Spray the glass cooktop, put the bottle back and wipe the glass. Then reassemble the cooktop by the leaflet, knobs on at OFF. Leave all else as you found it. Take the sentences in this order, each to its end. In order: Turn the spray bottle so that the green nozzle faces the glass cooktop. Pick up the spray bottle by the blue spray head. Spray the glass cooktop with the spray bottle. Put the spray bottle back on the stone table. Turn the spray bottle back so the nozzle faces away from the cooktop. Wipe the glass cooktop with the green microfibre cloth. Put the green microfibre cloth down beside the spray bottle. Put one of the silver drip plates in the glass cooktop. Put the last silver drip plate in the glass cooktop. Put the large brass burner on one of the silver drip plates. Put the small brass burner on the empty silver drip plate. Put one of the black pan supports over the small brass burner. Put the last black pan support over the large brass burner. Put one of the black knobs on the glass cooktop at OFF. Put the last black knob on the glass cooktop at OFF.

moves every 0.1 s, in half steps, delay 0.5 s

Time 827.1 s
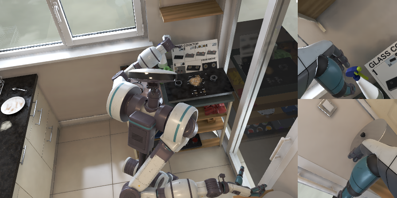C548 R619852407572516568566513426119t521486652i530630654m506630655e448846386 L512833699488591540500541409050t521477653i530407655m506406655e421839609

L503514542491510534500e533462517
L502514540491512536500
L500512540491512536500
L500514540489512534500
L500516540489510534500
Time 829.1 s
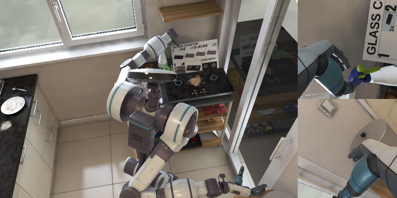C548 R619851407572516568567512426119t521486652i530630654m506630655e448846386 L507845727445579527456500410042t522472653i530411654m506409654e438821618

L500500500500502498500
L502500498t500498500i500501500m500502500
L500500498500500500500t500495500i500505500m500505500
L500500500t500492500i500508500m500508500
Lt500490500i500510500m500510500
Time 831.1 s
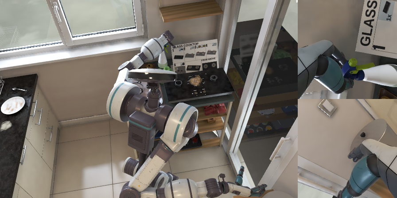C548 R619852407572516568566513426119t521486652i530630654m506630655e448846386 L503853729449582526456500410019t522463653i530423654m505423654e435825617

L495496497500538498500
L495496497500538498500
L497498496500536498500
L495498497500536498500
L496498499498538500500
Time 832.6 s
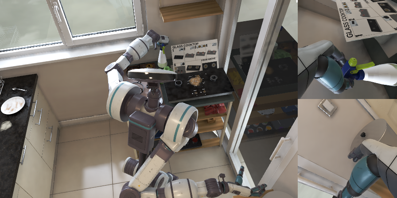C548 R619852407572516568566512426119t521486652i530630654m506630655e448846386 L503850728482582555405500470020t522463653i530423654m506423655e409823614

L500514498t500495499i500503499m500502499
Lt500501500i500499500m500499500
hold
Li500499500m500499500
Lt501500500i500499500m500499500
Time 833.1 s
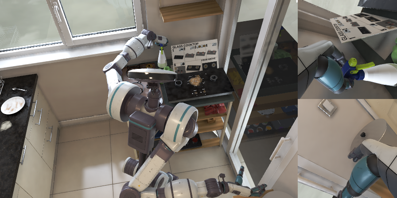C548 R619851407572516568566512426119t521486652i530630654m506630655e448846386 L502852729498582558400500497020t522463653i530423654m506423655e407822614

Lt501502500i500497500m500497500
Lt501507500i500493500m500492500
Lt500511500i500490500m500490500
Lt499508500m500492500
Lt499503500
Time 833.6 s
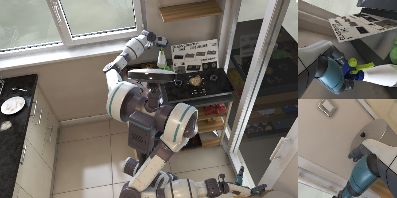C548 R619852407572516568566513426119t521486652i530630654m506630655e448846386 L502853728498582558400500496023t521465653i530421654m506421655e407823614

hold
Lt500499500
hold
hold
L499464484500500498500t500502500i499497500m500497500
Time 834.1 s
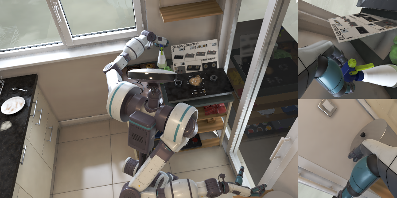C548 R619852407572516568566513426119t521486652i530630654m506630655e448846386 L502853728498582557400500496044t522475653i530411655m506411655e407823614

L500432462497498496500t500506500i499493500m500494500
L500436433495488493500t500509500i500491500m500491500
L500474411492480487500t500511500i500490500m500490500
L499498403489476481500t500511500i500489500m500489500
L498504407489474480500t500509500i500491500m500491500e432514466
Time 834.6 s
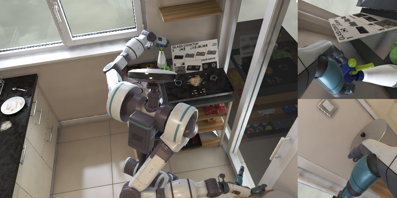C548 R619852407572516568566513426119t521486652i530630654m506630655e448846386 L502853728498582557400500496044t521475653i530410655m506410655e407823614

L500522423489474480500e444516468
L501540441489474480500
L500564462487474480500
L499578480487474480500
L500586488489474481500
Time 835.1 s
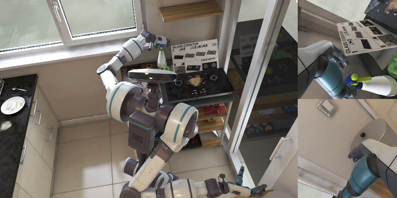C548 R619852407572516568567513426119t521486652i530630654m506630655e448846386 L502843710499585553402509484069t521487653i530397655m506397655e393823609

L498586488489474481500
L498584488489474481500
L498584486491474481500
L500586486491474481500
L500580488491476481500
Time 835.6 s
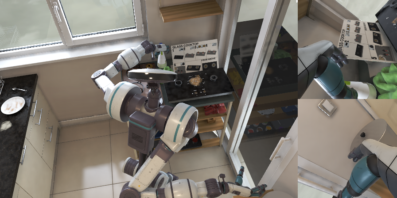C548 R619852407572516568567513426119t521486652i530630654m506630655e448846386 L503857696504590543413524457080t521492653i530392655m506392655e384833600

L499550494494484489500
L500518498
hold
L500502498
hold
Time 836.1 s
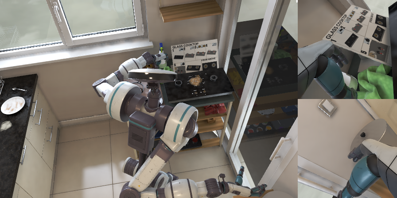C548 R619852407572516568566513426119t521486652i530630654m506630655e448846386 L503879692511593535431532436080t521492653i530392655m506392655e384848591

hold
L501542504
L503580506
L503592504
L503568506
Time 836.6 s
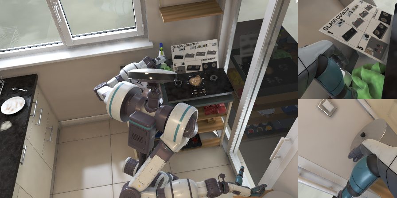C548 R619852407572516568566513426119t521486652i530630654m506630655e448846386 L502884692512593534435534432080t521492653i530392655m506392655e385850589

L501558504
L502554502
L500534502
Lt501498500i500502500m500502500
Lt501496500i500505500m500505500
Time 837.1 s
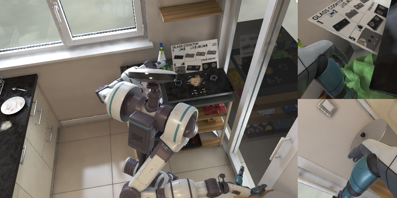C548 R619852407572517568566513426119t521486652i530630654m506630655e448846386 L503898693512593534435533432080t521492653i530392655m506392655e387855587

Lt502495500i500505500
Lt502496500i500505500m500505499
Lt502497500i500505500m500505499
Lt502497501i500505500m500505500
Lt502497501i500505500m500505500
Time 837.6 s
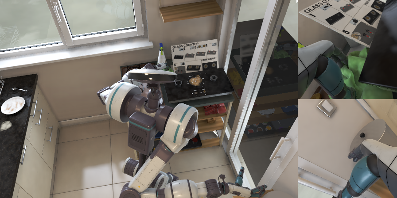C548 R619852406572516568566513426119t521486652i530630654m506630655e448846386 L503904693511594533435532431075t520488653i530393655m506393655e390858586

Lt502498501i500505500m500505500
Lt502498500i500505500m500505500
Lt502498500i500505500m500505500
Lt502498501i500505500m500505500
Lt502499501i500505500m500505500
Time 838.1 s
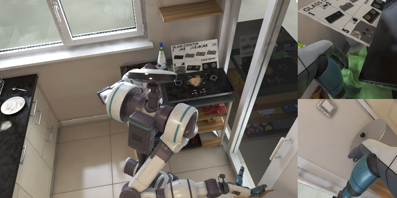C548 R619852406572516568566513426119t521486652i530630654m506630655e448846386 L503905693511594533435532431058t519479653i530401655m506401654e390858586

Lt502499501i500505500m500505500
Lt502498501i500505500m500505500
Lt502498501i500505500m500505500
Lt502498500i500505500m500505500
Lt502497500i500505500m500505500
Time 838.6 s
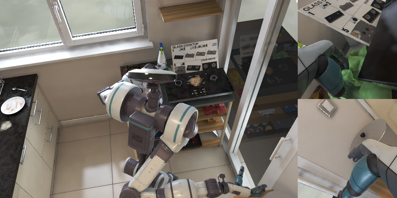C548 R619852406572516568566513426119t521486652i530630654m506630655e448846386 L503905693511593534435533432042t519472653i530410655m506409654e390858586

Li500505500m500505500
Lt501499501i500505500m500505500
Lt501499501i500505500m500505500
Lt501499501i500506500m500505500
Lt501497501i500506500m500505500
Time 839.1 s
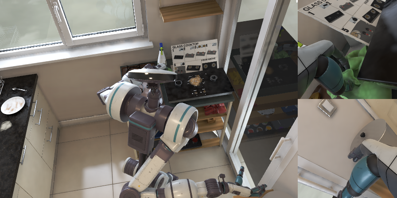C548 R619852407572516568566513426119t521486652i530630654m506630655e448846386 L503906693512593534435533432028t520466652i530418655m506417654e390858586

Lt501497501i500506500m500505500
Lt501496500i500506499m500506499
Lt501495500i500507500m500506500
Lt501494500i500506500m500506500
Lt501494500i500507499m500507499
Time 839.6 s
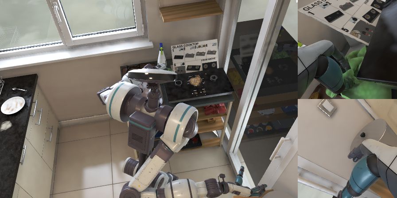C548 R619852407572516568566513426119t521486652i530630654m506630655e448846386 L503906693512593534435533432016t520462653i530426655m506424655e390859585

Lt501499499i500509498m500508498
Lt502488497i500510497m500506497
L500474500t503477493i499516494m501509495e493486507
L500430500t504467488i499521491m501511494e484470517
L513398490500498498500t504467488e489470518
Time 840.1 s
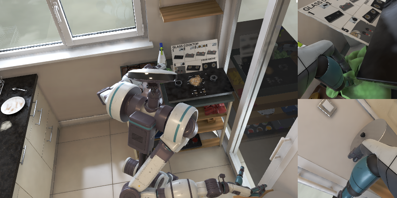C548 R619852407572516568566513426119t521486652i530630654m506630655e448846386 L503906693512593534435534432008t520459654i530431656m506429656e390859585

L528404469497494496500m500511495e500486512
L545416454495492495500i491516493
L557424451495492493500m501512495
L570440455495492493500i492517492
L581460459495490493500t507470488i496520491
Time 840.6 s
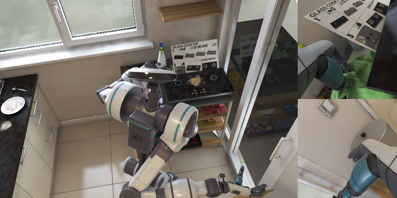C548 R619851407572516568566512426119t521486652i530630654m506630655e448846386 L504894693512593534436534431002t521457654i538438655m506431655e388854588

L596478465495490495500
L605490471497490494500i500521491
L609500473497490492500t507469488e602532504
L611502474497492492500
L609498475497492492500m501513494
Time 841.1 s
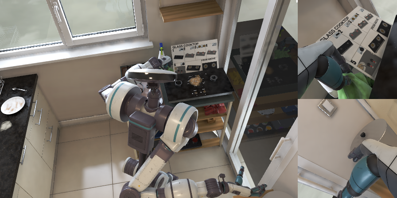C548 R619851407572516568566513426119t521486652i530630654m506630655e448846386 L517877682516593532442535426002t515455653i527435655m505430656e393856589

L609500475497490492500
L609502475497490492500
L611502474497490494500e608508489
L609500475497490494500e606502489
L608500477497490492500e603498486
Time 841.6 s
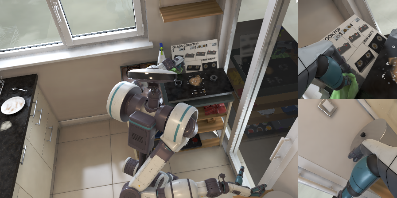C548 R619851407572516568566512426119t521486652i530630654m506630655e448846386 L548875674519594529452535420001t516455653i529436655m505431656e424867590

L593506501497494494500
L572506535
L543526544
L521554529
L504560514
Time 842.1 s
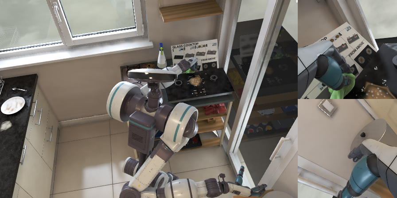C548 R619852407572517567566512426119t521486652i530630654m506630655e448846386 L574874668522593528461535415001t515455653i529436655m505430656e447869588

L499544504
L498532500
L498530500
L498524500
hold
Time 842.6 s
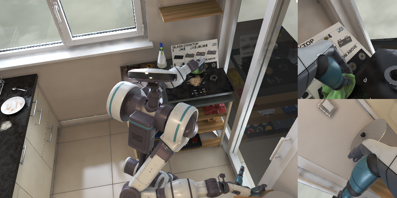C548 R619852407572517568566512426119t521486652i530630654m506630655e448846386 L588882674523594527463534414001t515455653i529436655m505430656e464865587

hold
L524512496e518496501
L546510487t510463484i499525488m502516492e538492498
L545508467t511462483i499526487m502517492e533502489
L523510452e509516480
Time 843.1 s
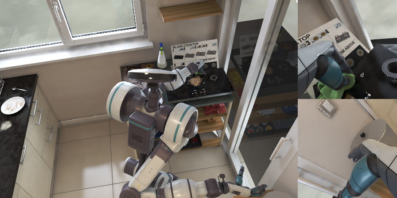C548 R619852406572516568566513426119t521486652i530630654m506630655e448846386 L588887674524593528463535414001t515455653i529436655m505430656e464868585

L496510436t511461483e483530472
L480508424e469538468
L485510417e472538466
L496510413i498526487e486534464
L498510413e484524474
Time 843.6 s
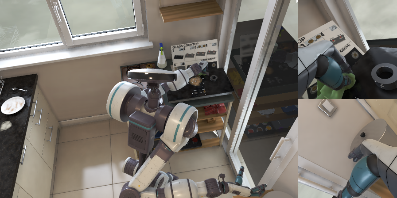C548 R620852407572517568566513426119t521486652i530630654m506630655e448846386 L595887668523593528463535414001t515455653i530437655m504430656e469868583

L491510416e467512495
L472508427e455512499
L459510446e452516493
L463510496
L475510548e487498506
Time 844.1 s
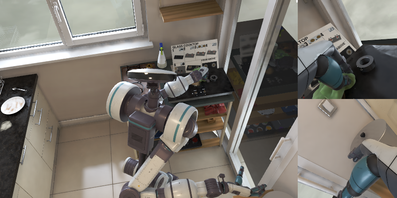C548 R619852407572516568566513426119t521486652i530630654m506630655e448846386 L593887647524593528463536414001t515455653i530436655m504430656e463876575

L484510581e498490514
L486510589e498482523
L484510592e495476531
L482510592
L482510592
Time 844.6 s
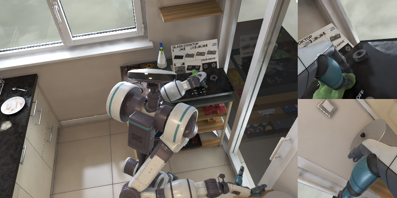C548 R619851406572516568566513426119t521486652i530630654m506630655e448846386 L586887638524593529463536414001t515455653i530436655m504430656e455878575

L479510586
L463510559
L445510523
L454510479e450516492
L479510443e468522479
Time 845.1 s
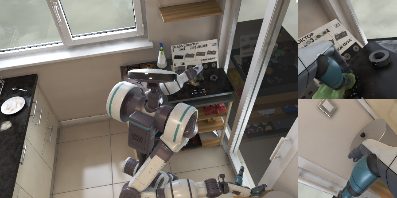C548 R619852406572516568566513426119t521486652i530630654m506630655e448846386 L583887661523593528463535414001t515455653i530437655m504430656e455873581

L502510421e485528470
L513510413e497530466
L514510411e501530465
L512510411e502528463
L510510411e504526463
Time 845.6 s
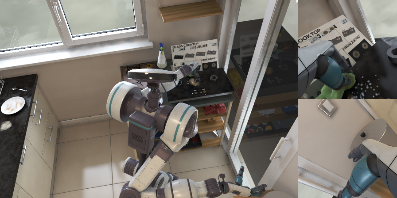C548 R619851407572516568567512426119t521486652i530630654m506630655e448846386 L574887667524593528463535414001t515455653i530436655m504430656e448871585

L509508414e503524465
L489510429e485522470
L466510453e466518479
L457510499e459504496
L462510538e466492514
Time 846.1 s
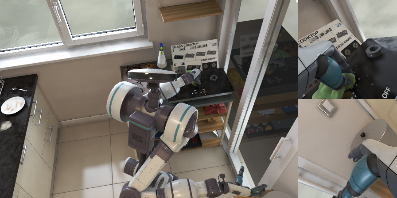C548 R619851407572516568566513426119t521486652i530630654m506630655e448846386 L576887645524593528463536414001t515455653i530436655m504430656e446878577

L471510571e476482526
L481510584e487480530
L486510591e493476533
L486510591e495476533
L486508591e497474533
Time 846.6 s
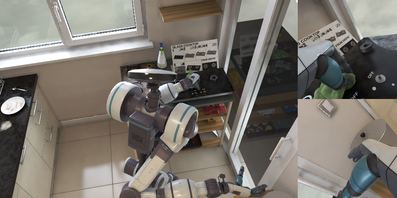C548 R619851406572516568566513426119t521486652i530630654m506630655e448846386 L570887635524593528463536414001t515455653i530436655m504430656e440882572

L483510588e496476529
L475510571e485482523
L466510544e473490510
L460510500e461506494
L459510460e454518479
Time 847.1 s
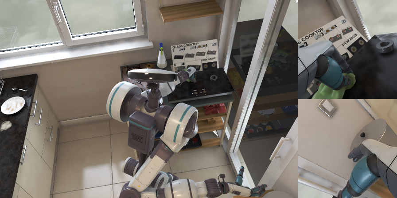C548 R619852406572516568566513426119t521486652i530630654m506630655e448846386 L567887657523593528463535414001t515455653i530436655m504431656e439876581

L473510429e460526468
L491508416e478526465
L504510412e490526463
L510510411e498526464
L512510411e505526465
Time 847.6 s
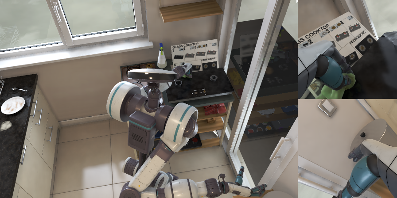C548 R619852407572517568566513426119t521486652i530630654m506630655e448846386 L560887665523593528463535414001t515455653i530436655m504430656e434873584

L513510415e507526467
L510508446e507516479
L503510479
hold
L500510500
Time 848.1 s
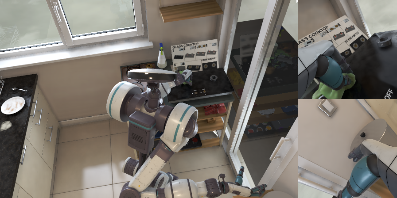C548 R619852407572516568566513426119t521486652i530630654m506630655e448846386 L559887641524593528463536414001t515455653i530436655m504430656e429881573

hold
hold
L498464502
L493422507
L476404526500500502500e501466544
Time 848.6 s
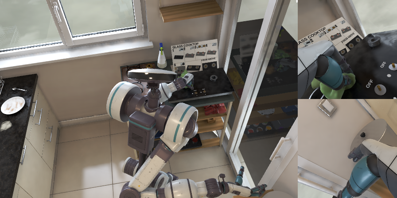C548 R619851407572516568566513426119t521486652i530630654m506630655e448846386 L560887634524593528463535414001t515455653i530436655m504430656e430883571

L457418545501500504500e480460550
L443430562501502504500e465458550
L436442567503502504500e458460543
L433458573503502506500e449462536
L429470576503502506500e444462529
L426488581e439466522
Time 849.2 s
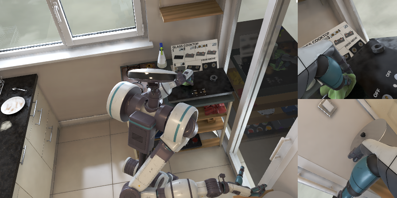C548 R619852407572516568566513426119t521486652i530630654m506630655e448846386 L558875636523593528463535414001t515455653i530437655m504431656e431879576

L424496581503500504500e436468516
L422500583503502506500
L422500583503502506500
L422500583503502504500
L422502581503500504500
